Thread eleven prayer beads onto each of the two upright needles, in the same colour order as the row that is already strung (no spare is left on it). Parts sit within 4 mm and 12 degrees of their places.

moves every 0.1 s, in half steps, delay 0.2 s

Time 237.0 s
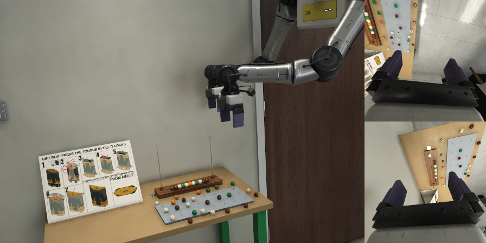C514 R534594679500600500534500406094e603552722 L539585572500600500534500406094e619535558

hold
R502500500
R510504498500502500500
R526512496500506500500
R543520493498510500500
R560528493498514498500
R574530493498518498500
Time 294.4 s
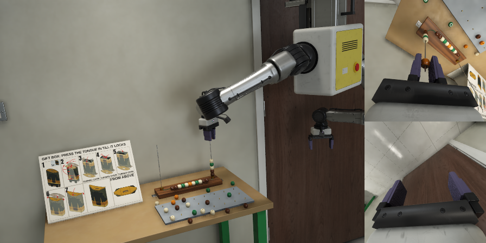C514 R672665708500600500401500514094e735610656 L522628670500600500435500424027e522568589

L502500500
L511500490
L521498481
L537498464500500500503
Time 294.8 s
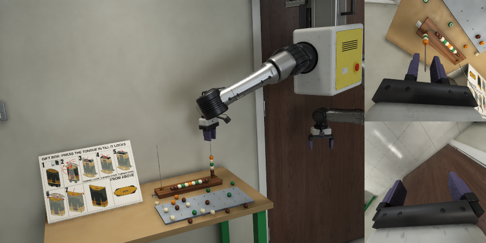C514 R672665708500600500401500514094e735610656 L524628668500600500435500424027e523568588

L545500449500498500500
L525516427500492500500
L497532411500482500500
L477542404498478498500
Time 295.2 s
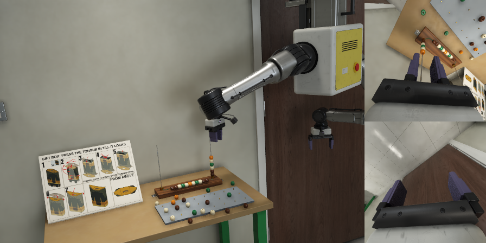C514 R672665708500600500401500514094e735610656 L530629659500600501437500423027e525565579

L470544407500476498500
L466544410500476500500
L464544408500478500500
L464546408500478500500
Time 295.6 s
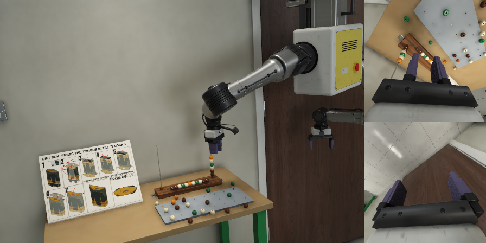C514 R672665708500600500401500514094e735610656 L525638639500600500451500413030e529558565

L462546411500476500500
L462546411500476500500
L462546411500478500500
L464548412500478500500
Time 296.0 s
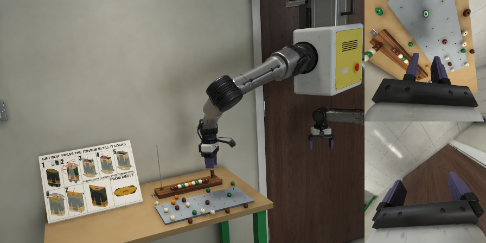C514 R672665708500600500401500514094e735610656 L517648620500600500466500406030e533552557

L465550414500476500500
L465552416500476502500
L465554416498478502500
L471554428498482500500
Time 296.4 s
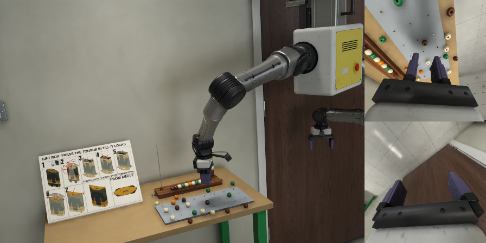C514 R672665708500600500401500514094e735610656 L510659601500600501483501402030e534551554

L475552443500486500500
L484544464500492500500
L491532479500496500500
L497518492
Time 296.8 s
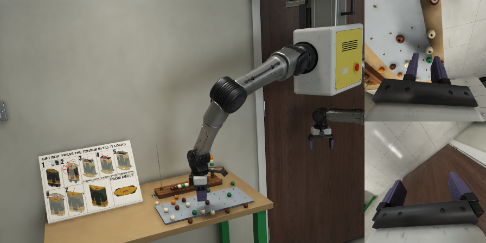C514 R672665708500600500401500514094e735610656 L505670589500600500493500400030e535555555

hold
hold
hold
L500510500
L502520500e496512511
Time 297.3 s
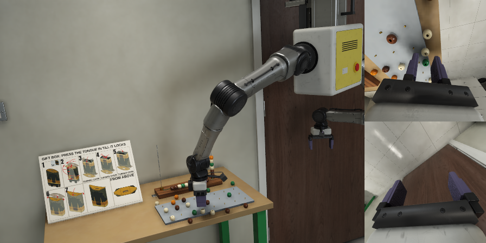C514 R672665708500600500401500514094e735610656 L504672588500600500494500400030e535557555

L504534501
L500538502500500502486
L502536500
L502526498
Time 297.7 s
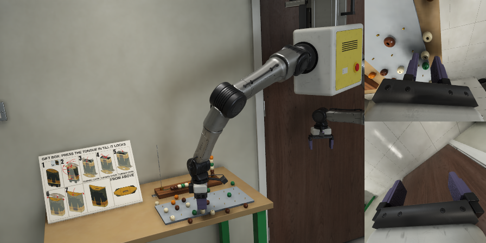C514 R672665708500600500401500514094e735610656 L505677588500600500494500400030e535562558

L500514500
hold
hold
hold
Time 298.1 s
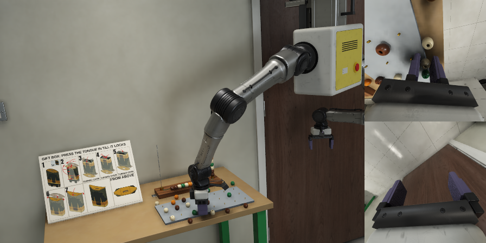C514 R672665708500600500401500514094e735610656 L505682588500600500494500400019e535565559

L500500500500500500497
L500498500500500500497
L500486500500500500497
L498468500500500500497
L499448506500502500500
L502432516500506500500
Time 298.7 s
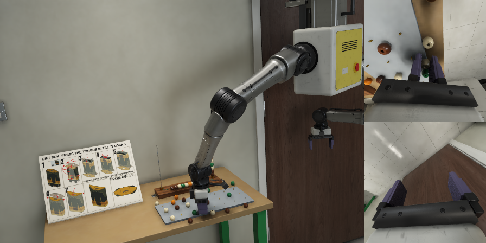C514 R672665708500600500401500514094e735610656 L505679588500600500494500400019e535562558

L510426539500512500500
L516426562500516498500
L518428578500520498500
L518428580500522500500
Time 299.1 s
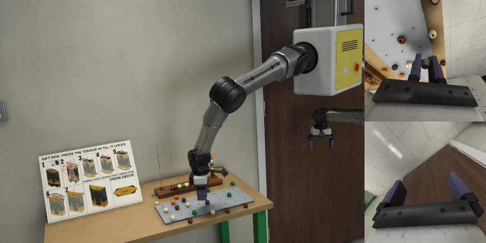C514 R672666707500600500401500514094e735610656 L506664595500600500486500401019e534552555

L518430580500520500500
L518432580500520500500
L519432582500520498500
L521432584500520498500
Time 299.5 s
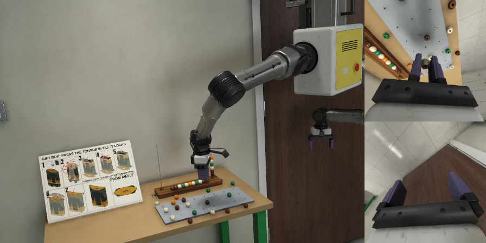C514 R672666708500600500401500514094e735610656 L510649612499600500471500404019e533549555

L519434582500520500500
L519434582500522500500
L519434584500522500500
L519434584500520498500
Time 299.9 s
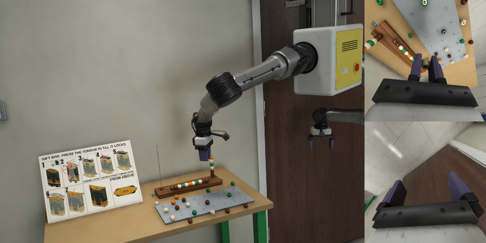C514 R672665708500600500401500514094e735610656 L514634630499600500457500410019e531551559

L519436584500520498500e477518546
L519438586500520500500
L519442588500520500500
L522450590502520500500
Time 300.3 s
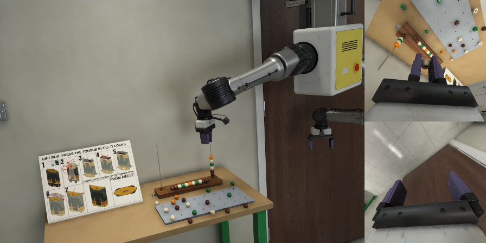C514 R672666708500600500401500514094e735610656 L518619650500600500442500418019e526555569

L519470586502514500500
L518490576500508500500
L512510555
L506520529
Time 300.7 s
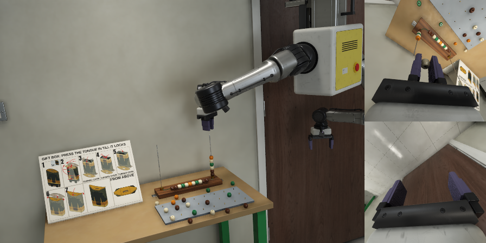C514 R672665708500600500401500514094e735610655 L521613666500600500435500424019e521562584

L503516510
hold
hold
L498500500
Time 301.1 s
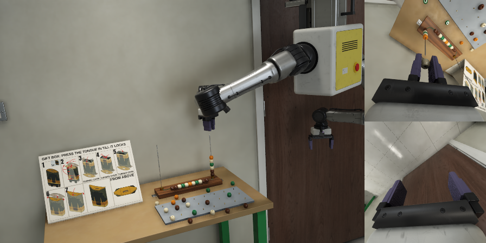C514 R672665708500600500401500514094e735610656 L522616670500600500435500424019e521564588

L498504500
L498514500
L500524498
L500528498
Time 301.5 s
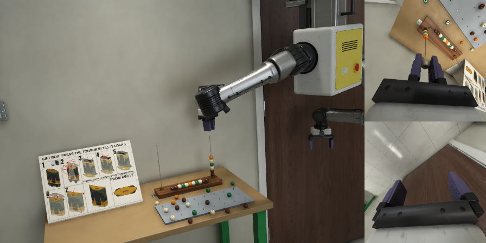C514 R672665708500600500401500514094e735610656 L522617670500600500435500424019e521565588

L500526500
L500526500
L500528500
L500532500
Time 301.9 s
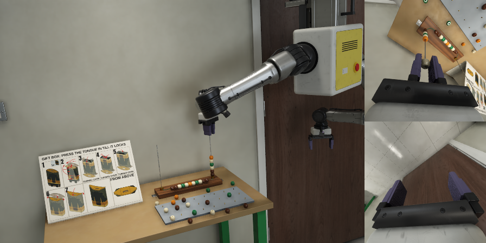C514 R672665708500600500401500514094e735610656 L522623670500600500435500424019e522567588

L500530500
L500518500
L500506500
hold
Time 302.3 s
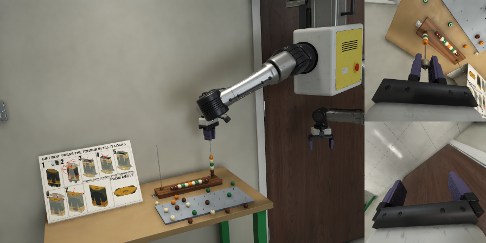C514 R672665708500600500401500514094e735610656 L522628670500600500435500424019e523569589

hold
L500500500500500500508
hold
hold
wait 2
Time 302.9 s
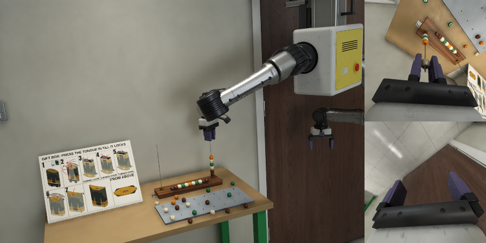C514 R672665708500600500401500514094e735610656 L522629670500600500435500424026e523569589

hold
L505498495500500500507
L516498485
L532498471
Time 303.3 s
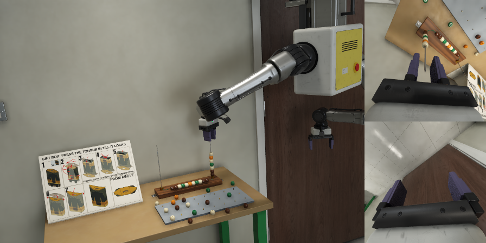C514 R672665708500600500401500514094e735610656 L522628669500600500435500424034e523569589

L550500456e504484463
L558522453
L553562464
L547594477
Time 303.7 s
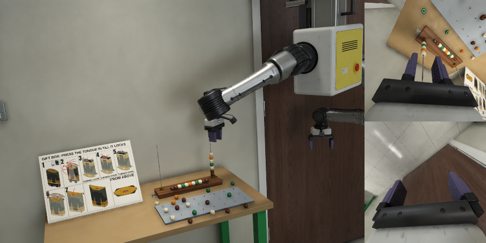C514 R672666707500600500401500514094e735610656 L531630662499600500435500424034e524567582

L540604486
L533606489
L529606490
L527602490
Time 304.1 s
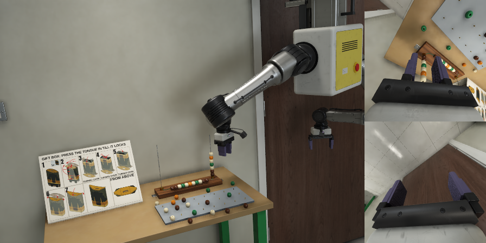C514 R672665708500600500401500514094e735610656 L540651658500600500435500424034e528577582

L521592493
L514574496e515532518
L508554499
L502530500
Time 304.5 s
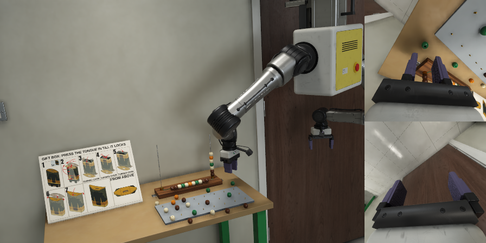C514 R672665708500600500401500514094e735610656 L545670656500600500435500424034e533586585

L502512500
hold
hold
hold
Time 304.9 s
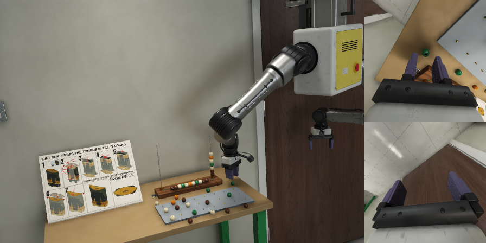C514 R672665708500600500401500514094e735610656 L545674656500600500435500424034e534588586

hold
L500510500
L498520500
L500534500
L500540500500500500482
L500538500
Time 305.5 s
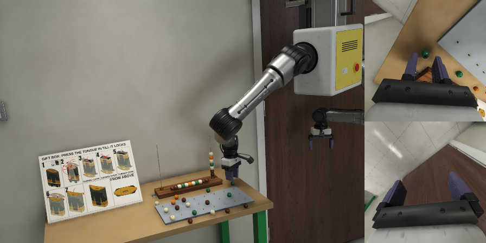C514 R672665708500600500401500514094e735610656 L545678656500600500435500424034e535589587

L500528498
L500514500
hold
hold
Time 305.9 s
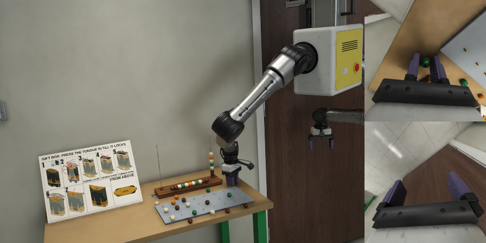C514 R672665708500600500401500514094e735610656 L545684656500600500435500424019e537592589

hold
L500500500500500500496
L500498500
L500484500
L500466500
L496444501
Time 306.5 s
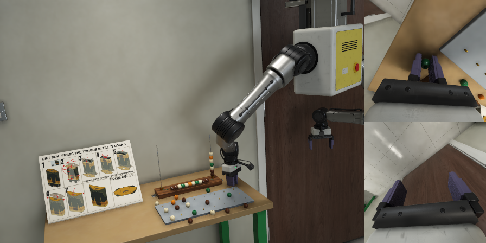C514 R672665708500600500401500514094e735610656 L545683656500600500435500424019e536592589

L496424501
L490406503
L485394508e471446484
L481390511e472446488
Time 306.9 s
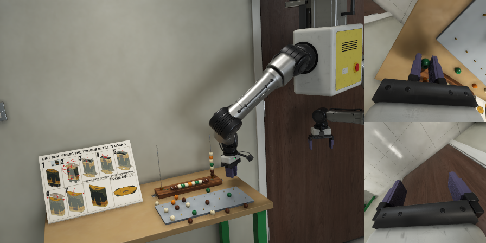C514 R672665708500600500401500514094e735610656 L544668657500600500435500424019e533585584

L482390513e474448490
L481392511
L480390513
L478390513
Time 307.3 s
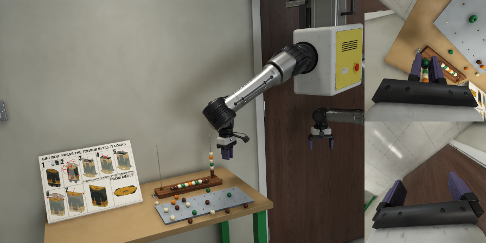C514 R672666708500600500401500514094e735610656 L540645659500600500435500424019e527574582

L474392516
L467396519
L458406527
L445436535
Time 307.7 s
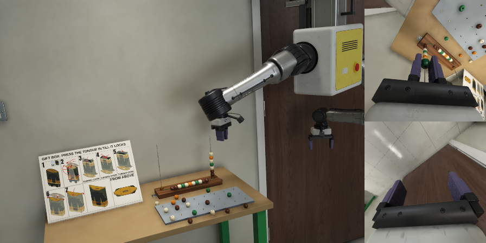C514 R672666708500600500401500514094e735610656 L535622662500600500435500424019e524565582

L439472540
L454504529
L474520516
L489518506
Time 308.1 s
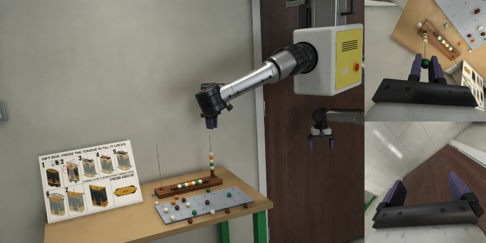C514 R672665708500600500401500514094e735610656 L523614669500600500435500424019e521564587

hold
hold
hold
L500514500
L502526502
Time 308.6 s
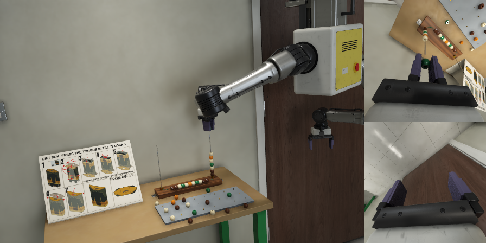C514 R672665708500600500401500514094e735610656 L522616670500600500435500424019e521565588

L502528502
L502524500
L500526500
L500528500e500504502
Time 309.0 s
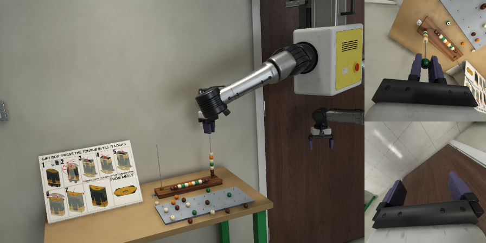C514 R672665708500600500401500514094e735610656 L522621670500600500435500424019e522567588

L500532500
L500530500
L502520500
hold
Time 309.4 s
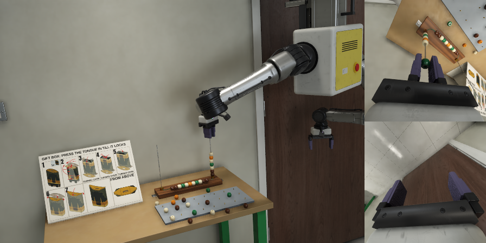C514 R672665708500600500401500514094e735610656 L522628670500600500435500424019e522568589

hold
hold
L500500500500500500510
L500500500500500500508
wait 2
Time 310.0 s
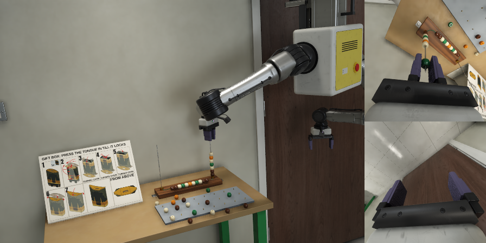C514 R672665708500600500401500514094e735610656 L522629670500600500435500424019e523569589

hold
hold
L505498495500500500507
L516498485
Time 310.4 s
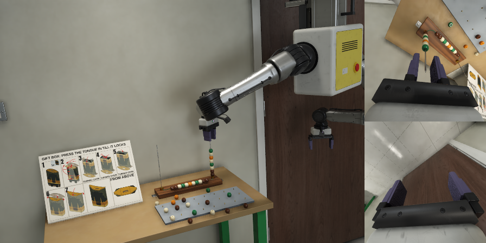C514 R672665708500600500401500514094e735610656 L522629670500600500435500424027e523569589

L530498471
L546498457
L541508437500504500500
L520526416500510500500
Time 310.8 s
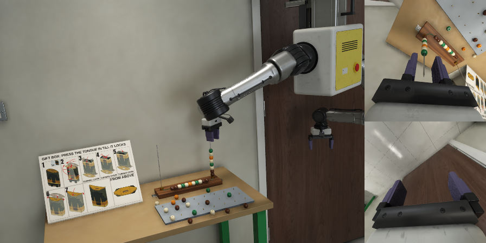C514 R672665708500600500401500514094e735610656 L528628664500600500435500424034e524567584

L496540406500514500500
L485544403500514500500
L481548404500516498500
L479548404500516498500
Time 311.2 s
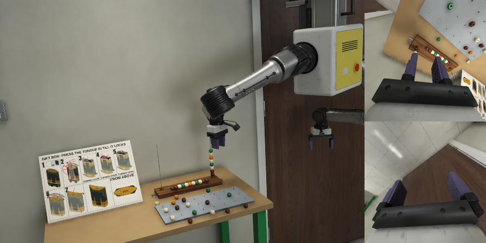C514 R672665708500600500401500514094e735610656 L530635646499600500429500430034e528561569

L478548406500516500500
L478548406500516500500
L478548408500514500500
L478550406500514500500
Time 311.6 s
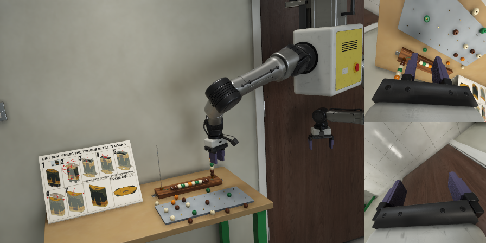C514 R672665708500600500401500514094e735610656 L525647623500600500420501440034e532553558

L476550409500516500500
L476552409500516500500
L476554411500516502500
L479556412500516502500
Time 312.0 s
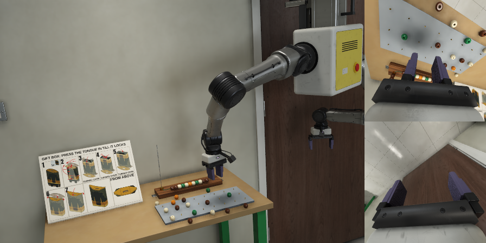C514 R672665708500600500401500514094e735610656 L521656606501600500414501448034e535549553

L482556420500514500500
L484556432498510500500
L487550451498508500500
L494540471
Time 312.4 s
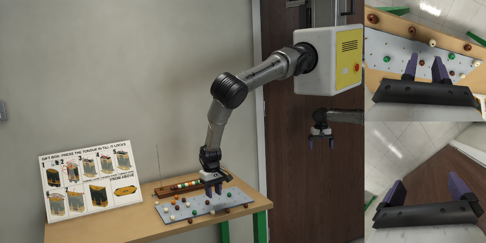C514 R672665707500600500401500514094e735610656 L517668589500600500410500457034e536551553

L498526486
hold
L498502500
hold
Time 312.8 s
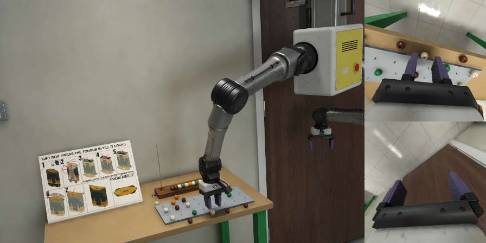C514 R672665708500600500401500514094e735610656 L516674585500600500409500459034e536555554

hold
L500510500
L500520500
L502534500
L502540500500500500482e497532519
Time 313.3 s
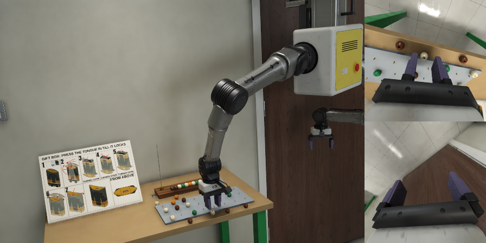C514 R672665708500600500401500514094e735610656 L516676585500600500409500459034e536557555

L500538500
L498526502
L500514500
hold
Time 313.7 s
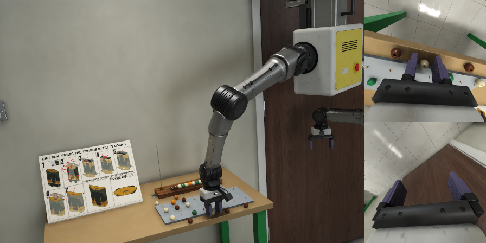C514 R672665708500600500401500514094e735610656 L516683585500600500409500459034e535563558

hold
hold
hold
L500498500500500500496
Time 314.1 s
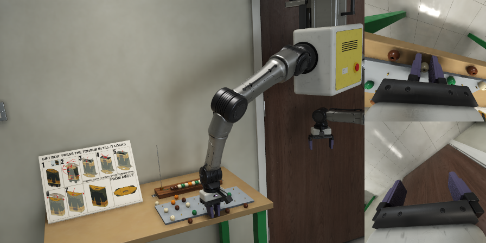C514 R672665708500600500401500514094e735610656 L516684585500600500409500459019e535564558

L500486500
L500468500
L501446506500498500500
L500430516500496500500
L504424542500492500500
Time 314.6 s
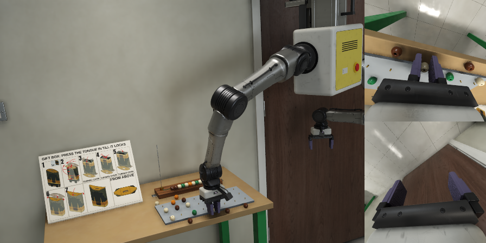C514 R672665708500600500401500514094e735610656 L516676586500600500409500458019e535558556

L508424564500488500500
L510426577502486500500
L508426582502486500500
L508428582500486498500
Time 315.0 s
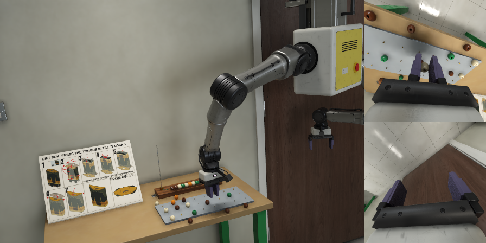C514 R672665708500600500401500514094e735610656 L517662597500600500413500452019e535549553

L510428581500486498500
L510430581500486500500
L510430581500488500500
L509430584500488500500
